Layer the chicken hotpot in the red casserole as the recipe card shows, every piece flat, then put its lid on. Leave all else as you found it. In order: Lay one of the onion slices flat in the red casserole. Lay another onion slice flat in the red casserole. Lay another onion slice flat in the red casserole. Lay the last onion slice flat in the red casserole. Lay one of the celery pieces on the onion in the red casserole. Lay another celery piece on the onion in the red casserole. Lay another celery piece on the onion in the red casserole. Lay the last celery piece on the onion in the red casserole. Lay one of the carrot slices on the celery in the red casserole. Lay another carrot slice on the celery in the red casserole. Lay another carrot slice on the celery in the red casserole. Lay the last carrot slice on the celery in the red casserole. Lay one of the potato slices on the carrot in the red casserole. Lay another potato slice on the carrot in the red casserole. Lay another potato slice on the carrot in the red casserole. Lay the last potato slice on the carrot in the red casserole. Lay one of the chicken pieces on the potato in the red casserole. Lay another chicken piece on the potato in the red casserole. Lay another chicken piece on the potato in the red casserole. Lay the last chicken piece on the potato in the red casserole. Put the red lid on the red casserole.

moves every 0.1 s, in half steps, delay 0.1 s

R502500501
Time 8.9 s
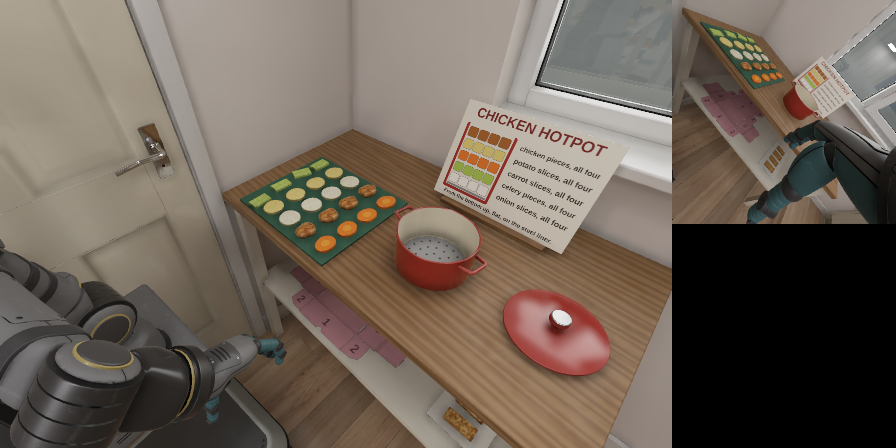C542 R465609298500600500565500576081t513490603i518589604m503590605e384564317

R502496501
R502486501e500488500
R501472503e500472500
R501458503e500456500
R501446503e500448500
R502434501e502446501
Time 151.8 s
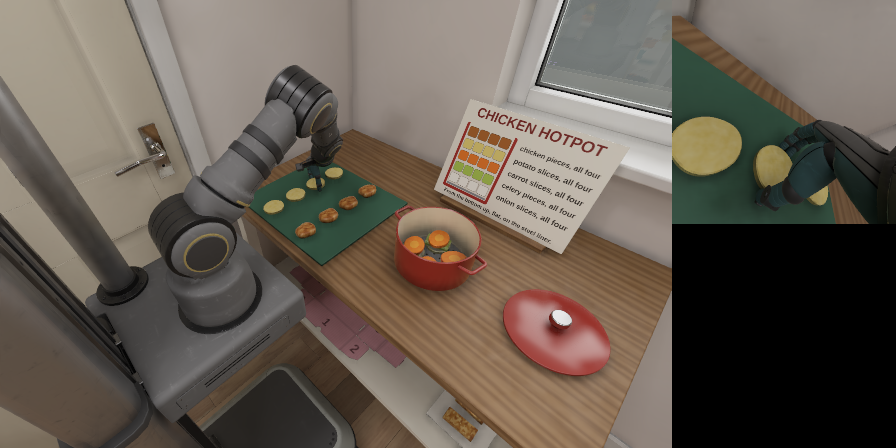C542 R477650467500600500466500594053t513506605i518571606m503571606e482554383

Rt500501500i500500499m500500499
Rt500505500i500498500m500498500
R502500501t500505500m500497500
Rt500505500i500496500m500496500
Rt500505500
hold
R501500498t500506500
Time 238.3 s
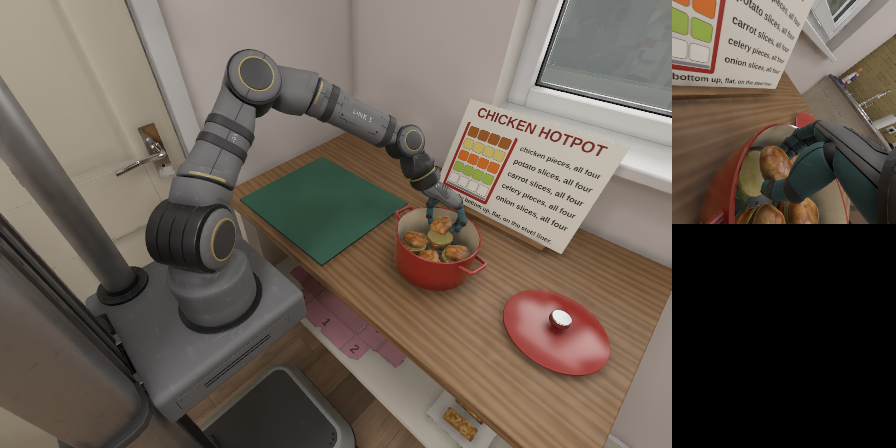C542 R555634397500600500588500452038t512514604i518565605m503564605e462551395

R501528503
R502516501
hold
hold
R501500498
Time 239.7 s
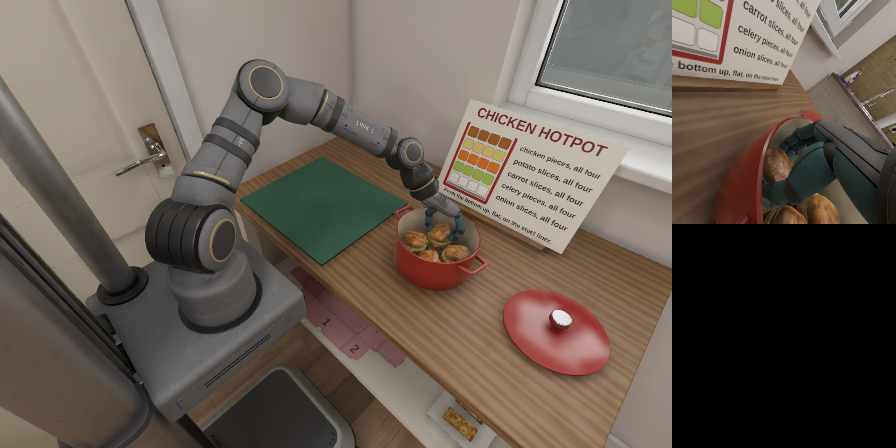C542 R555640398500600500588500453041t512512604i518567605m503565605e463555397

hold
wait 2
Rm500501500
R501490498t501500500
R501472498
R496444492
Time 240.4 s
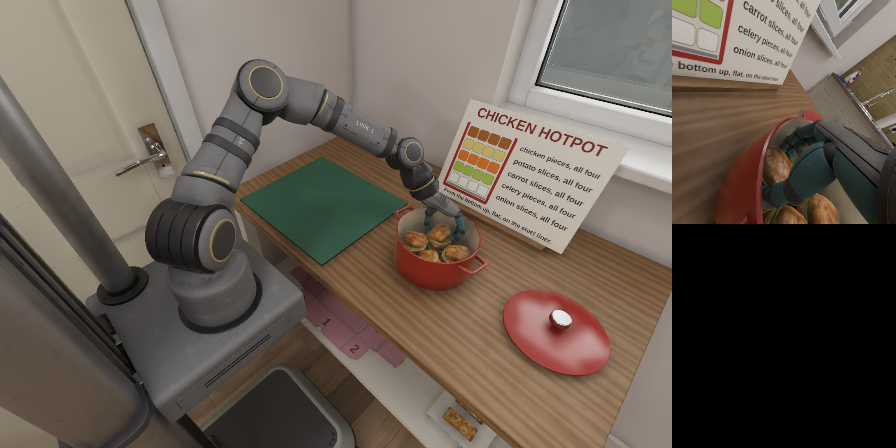C542 R555640398500600500588500453047t512509604i518569605m503569605e463555397

R489416482
R491402465500498500500
R498408449500496500500
R519430439500494500500
R545458435500494500500
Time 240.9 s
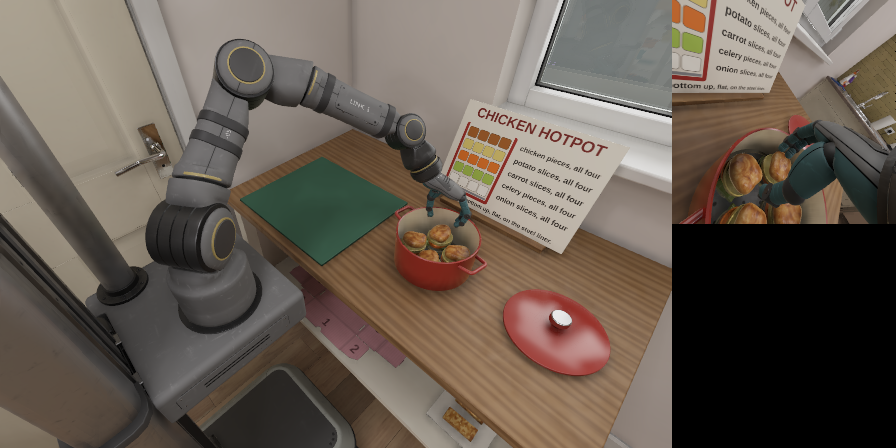C542 R554624393500600500588500453047t513509604i518569605m503569605e459544391

R574484432500492500500
R597504432500492500500
R609516427500490500500
R609522421500490500500
R601522410500490500500
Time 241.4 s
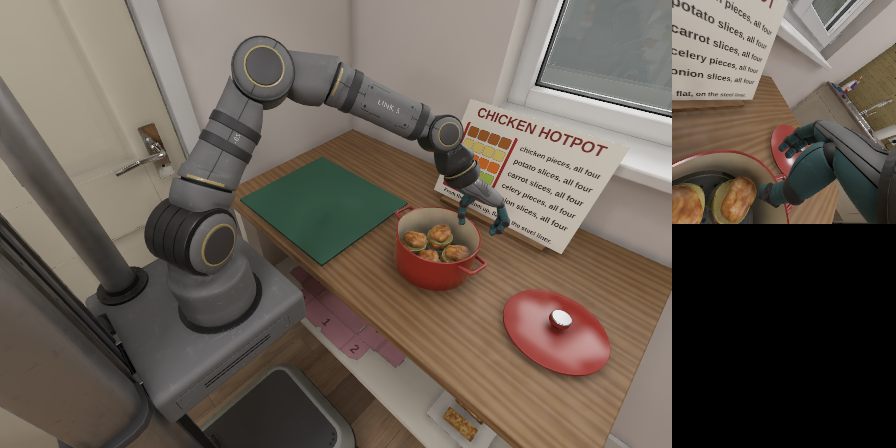C542 R569620379500600500591500458047t513509604i518569605m503569605e471543383

R587522399501490498500
R576524389501490498500
R565526385501490498500
R563530390501492498500
R565538404500494500500
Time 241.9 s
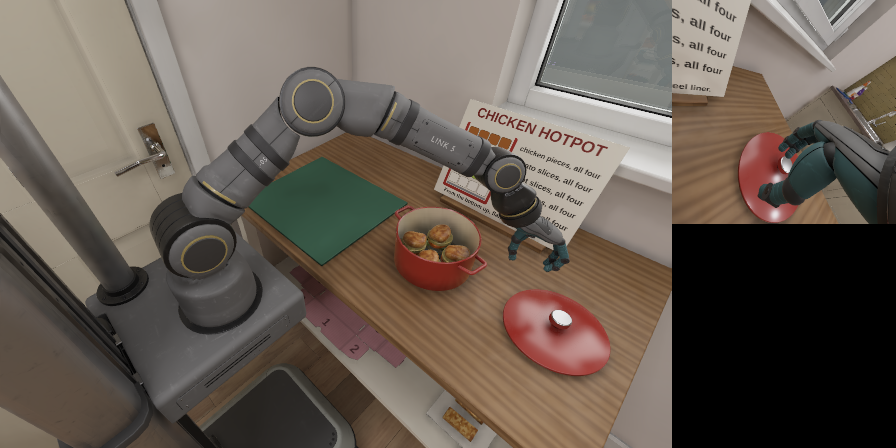C542 R587625358500600500594500465047t513509604i518569605m503569605e489550369

R559542427500496500500
R544546452
R525538475501498498500
R512522489
hold
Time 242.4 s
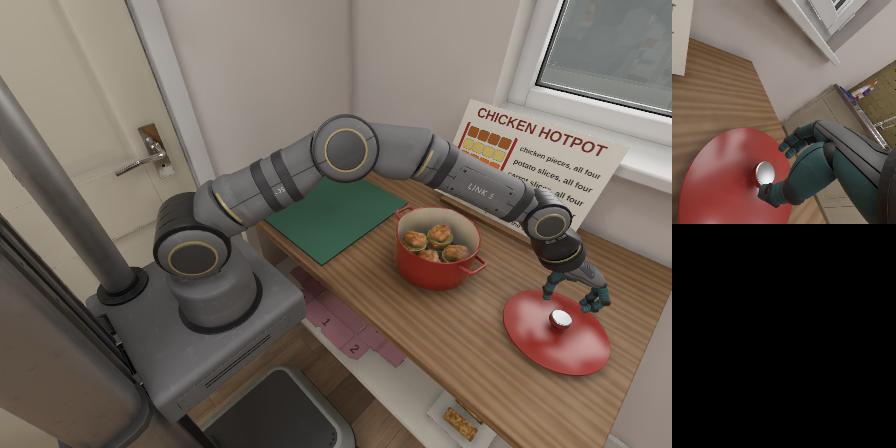C542 R598634343499600500595501468047t513509604i518569605m503569605e499560358

hold
hold
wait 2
R497498501
hold
hold
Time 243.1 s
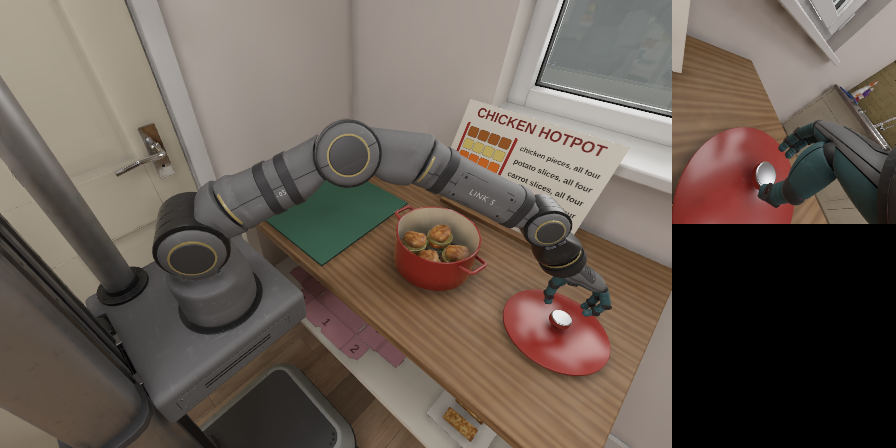C542 R599635342500600500595500469047t513509604i518569605m503569605e500561357

hold
R500518494
R499536489
R498554487
R498556493
R499550497
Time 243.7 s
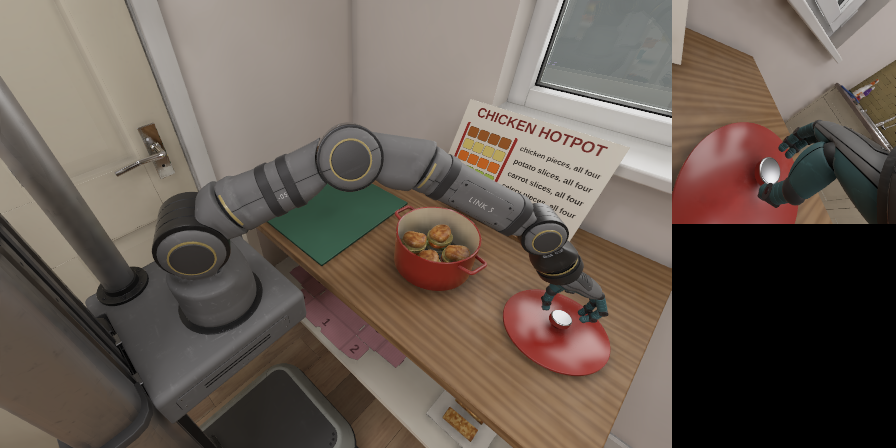C542 R599640341500600500595500469047t513509604i518569605m503569605e501563357

R500538500
R500522500
R500510500
hold
hold
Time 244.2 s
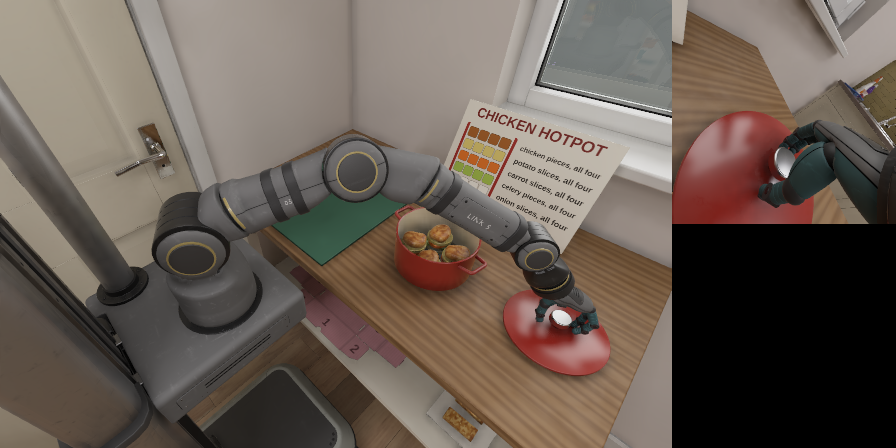C542 R598647340500600500595500469047t513509604i518569605m503569605e502567356

hold
Rt500506500i500494500m500495500
Rt500512500i500489500m500489500
Rt500512500i500488500m500488500
Rt500511500i500488500m500488500
Rt500510500i500489500m500488500
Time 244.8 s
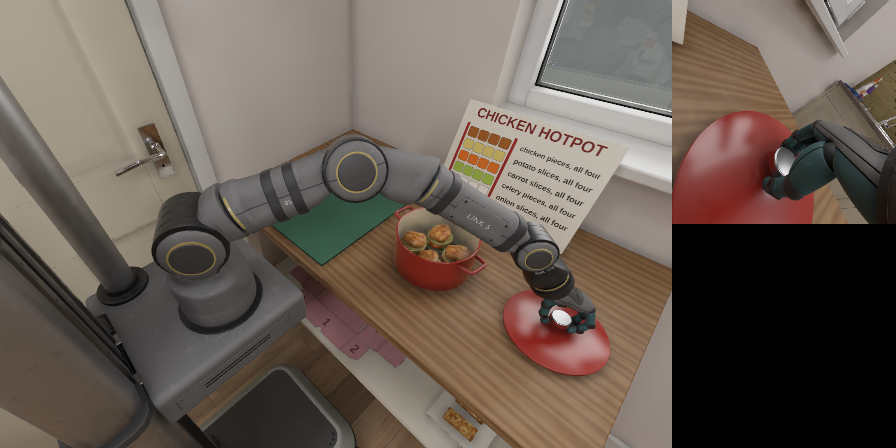C542 R598647340500600500595500469028t513519605i518559605m503559605e502567356

Rt500503500i500499500m500495500
Rt500503499i499497499m500502500
Rt501509497i499495498m500503499
Rt501511497i499493498m500502499
R500502500m500499499
Rt501512497i500490498m500496499
hold
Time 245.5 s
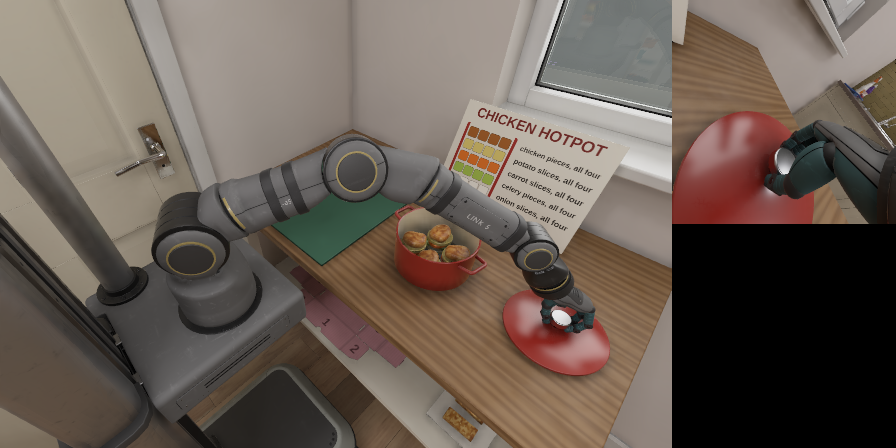C542 R598647340501600500595499469022t513521604i518557605m503554604e502567356

hold
R500482500
R500460500
R502422501
R499390502
R497368503
R494364506
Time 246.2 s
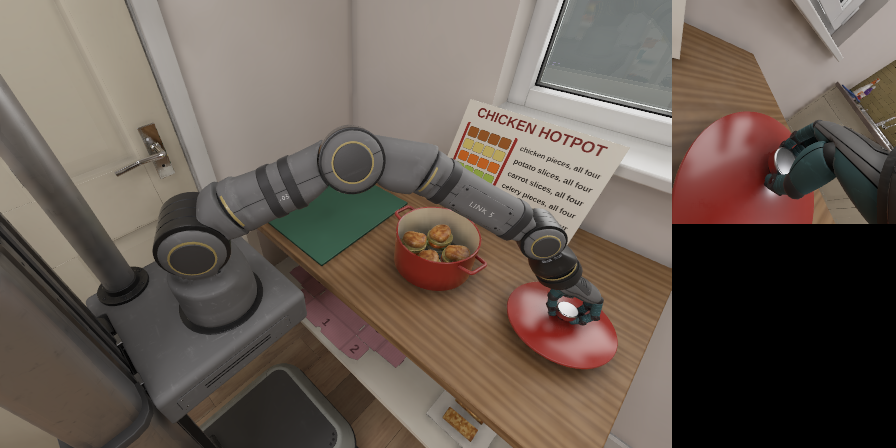C542 R599638340500600500595500469021t513521604i518557606m503553605e500562356

R482372517
R465390535
R446422558
R437450578
R434476594
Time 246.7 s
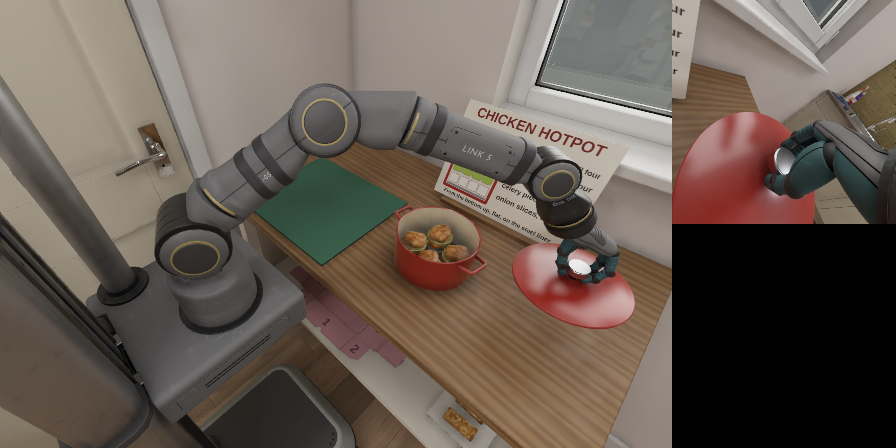C542 R594614346500600500595500469021t512522604i519557606m503553605e492548359

R437488605
R430494605e440474560
R422496600
R408496585
R398494571
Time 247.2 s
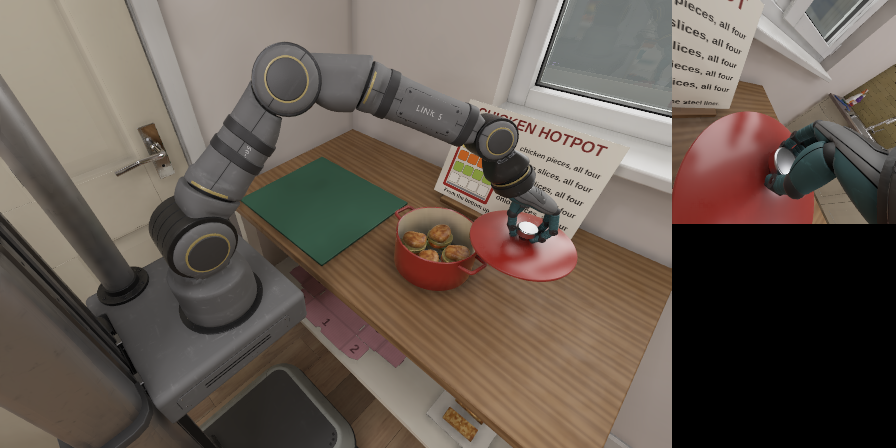C542 R579611367500600500595500469021t512521604i519557606m503553605e478540371

R391496560
R390500556
R402512559
R416524560
R443536548
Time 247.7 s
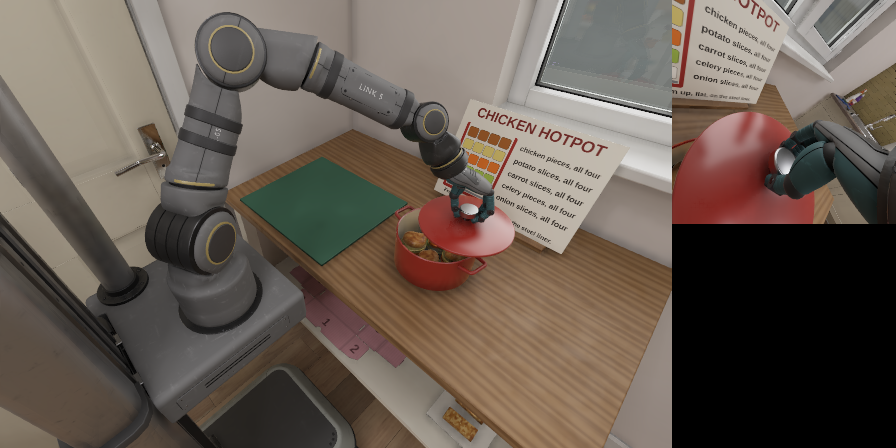C542 R557612381501600500595499469021t512521604i519557606m503553605e460533376

R467538529
R485528512t503511497i499490497
hold
hold
hold
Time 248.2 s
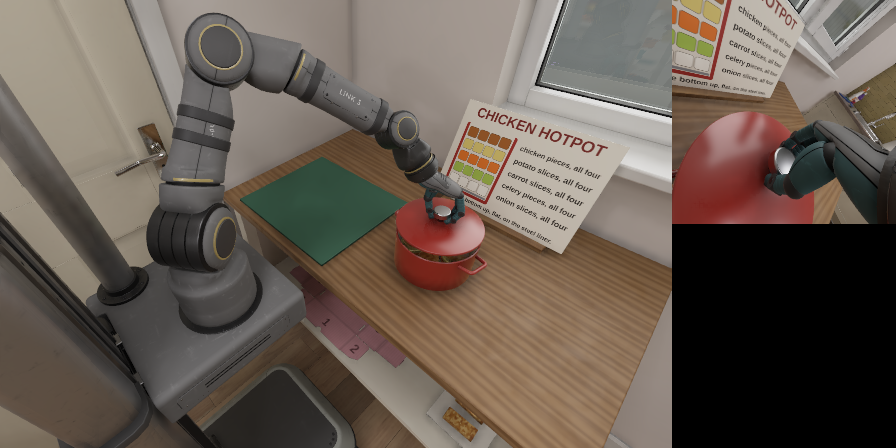C542 R549619388500600500595500469021t513521604i518556605m503553605e455534381

hold
hold
R503506499
R503516499
R501524498t500511498m500499500
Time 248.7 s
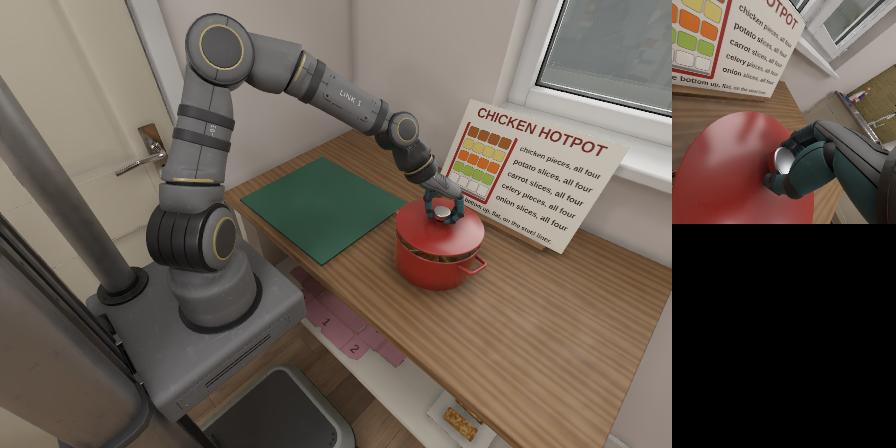C542 R549620388500600500595500469021t514521604i518556605m503553604e456534381

R501522498
R500516500
R500510500
R500504500
hold
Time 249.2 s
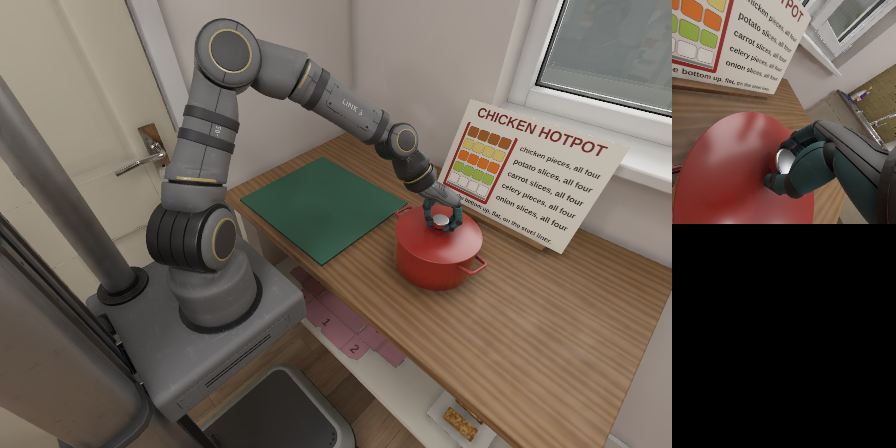C542 R549625388500600500595500469021t513521604i518556605m503554605e457537383

hold
R501502498t501509498i499494498
Rt500503500i500498500m500499500
Rt500499500i500501500m500501500
Rt500498500i500501500m500502500
Rt500498500i500502500m500503500
Rt500497500i500503500m500503500
Rt500494500i500507500m500508500
Rt500487500i500513500m500516500
Rt500486499i499515499
